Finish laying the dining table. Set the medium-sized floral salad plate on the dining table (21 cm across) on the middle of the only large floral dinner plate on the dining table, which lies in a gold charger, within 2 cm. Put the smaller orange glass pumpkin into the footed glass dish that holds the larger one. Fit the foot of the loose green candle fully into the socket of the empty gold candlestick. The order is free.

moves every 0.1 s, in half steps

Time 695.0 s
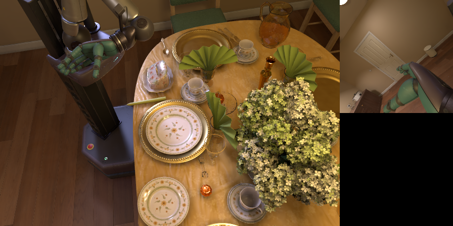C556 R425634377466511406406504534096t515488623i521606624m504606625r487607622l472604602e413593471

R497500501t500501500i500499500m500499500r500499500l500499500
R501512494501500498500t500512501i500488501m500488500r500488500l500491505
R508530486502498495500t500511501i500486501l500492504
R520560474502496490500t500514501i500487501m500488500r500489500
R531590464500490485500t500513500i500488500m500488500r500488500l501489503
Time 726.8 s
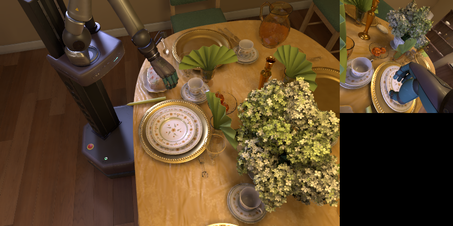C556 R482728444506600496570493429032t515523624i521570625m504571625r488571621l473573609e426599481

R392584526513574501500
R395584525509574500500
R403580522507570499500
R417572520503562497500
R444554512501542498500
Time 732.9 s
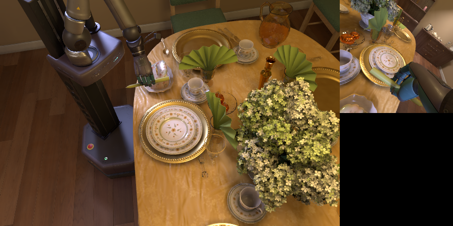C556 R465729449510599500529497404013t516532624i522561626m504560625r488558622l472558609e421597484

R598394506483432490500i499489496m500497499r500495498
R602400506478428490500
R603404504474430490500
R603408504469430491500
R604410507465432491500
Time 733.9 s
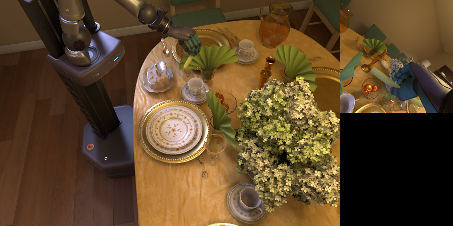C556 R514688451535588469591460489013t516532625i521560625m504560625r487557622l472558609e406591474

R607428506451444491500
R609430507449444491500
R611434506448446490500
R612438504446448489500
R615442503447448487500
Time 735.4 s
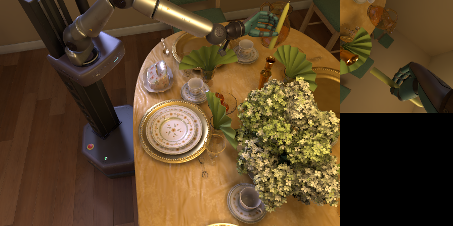C556 R589669449595507470530505595013t515532625i521560625m504560625r487557622l472558609e453620449

R513532495
R503522497497498497500
hold
R498504499
hold
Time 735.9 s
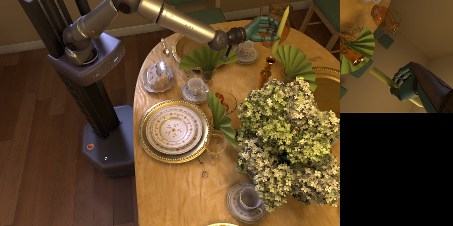C556 R591673449596504471529506596013t515532625i521560625m504560625r487557622l472558609e456624448

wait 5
R496496500
hold
hold
R497514501499500502500
R500530500498500504500
R500536500
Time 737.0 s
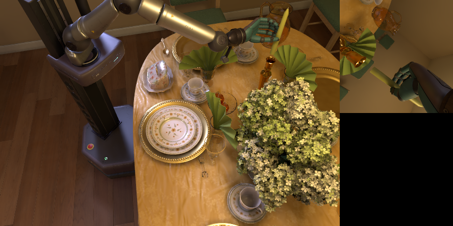C556 R591675449596505471529507596013t515532625i521560625m504560625r487557622l472558609e457625448

R500528500
R498518499
R496514500
R496508498
hold
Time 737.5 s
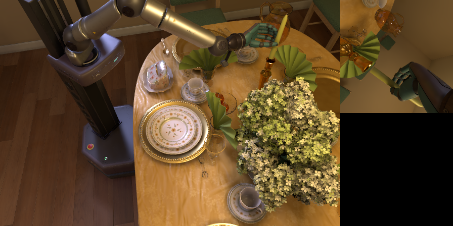C556 R591680449596505471529507596013t515532625i521560625m504560625r487557622l472558609e458628447

hold
Rt497516494m501498499r501495498
hold
R497498501
R497502501
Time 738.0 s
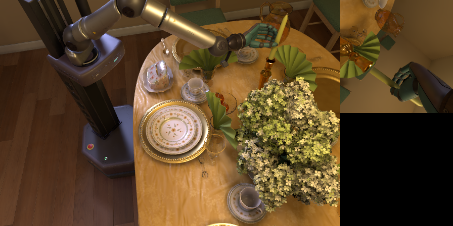C556 R591681448596505471529507596013t515532624i521560625m505560625r488557622l472558609e459628447

R499506502
R500510500
R500510500
R498512499
R496512498
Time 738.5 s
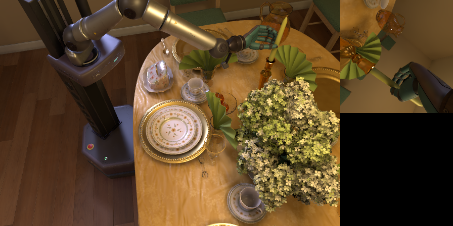C556 R592683449596505471529507596013t515532624i521560625m505560625r488557622l472558609e460629447

R496512500
R496510500
R497510501
R498510499
hold
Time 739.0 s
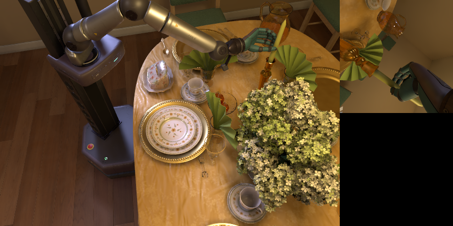C556 R592686449596505471529507596013t515532624i521560625m505560625r488557622l472558609e461631447

Rt499517495i499490497m500499500
R496498500
R496498500
hold
hold
R496502498
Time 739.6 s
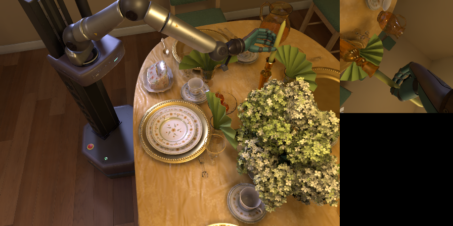C556 R592687449596505471529507596013t515532625i521560625m505560625r488557622l472558609e461631447

R496508498
R496512498
R497512501
R497510501
R497510501
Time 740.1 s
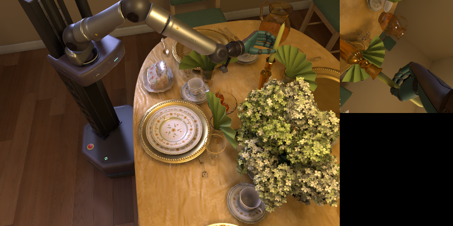C556 R592690449596505471529507596013t515532625i521560625m505560625r488557622l472558609e462633447

R496506500500500500500
hold
hold
hold
R498500499
R498502499
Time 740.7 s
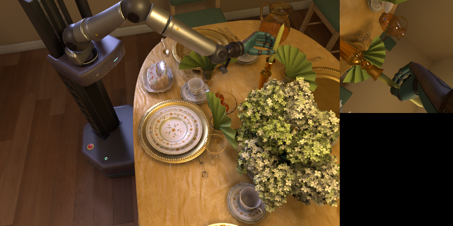C556 R592691449596506471529507596013t515532625i521560625m505560625r488557622l472558609e462633447

hold
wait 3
Rt500508497i500495498r500498499
Rt501500500i501500500m500499500r500500501
Rt500498500i500502500m500502500r500502500l500502500
R496500498t500497500i500504500m500505500r500504500l500505500
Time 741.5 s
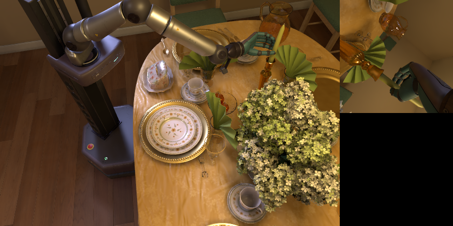C556 R592691449596506471529507596017t515529625i521562626m505561625r488558622l472559609e462633447

Rt500491500i499511500m500511500r500512499l499514500
Rt500490500i500512500m500511500r500510499l500512500
Rt500493500i500508500r500509500l500510500
Rr500507500l501506500
hold
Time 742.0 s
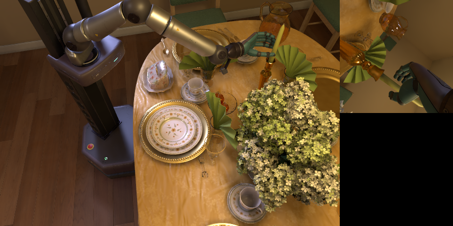C556 R592691448596506471529507596038t515520625i521573625m505573625r487572622l472574609e462634446

hold
R488498503m499500500
R474498508
R460496511
R453492512
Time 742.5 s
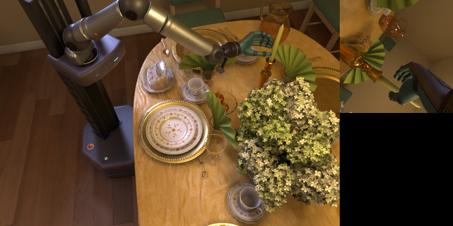C556 R588691450596505471529507596038t515520625i521573625m504573625r487574621l472575609e460631447

R445486515
R437474518
R428464520
R420458522
R425460521
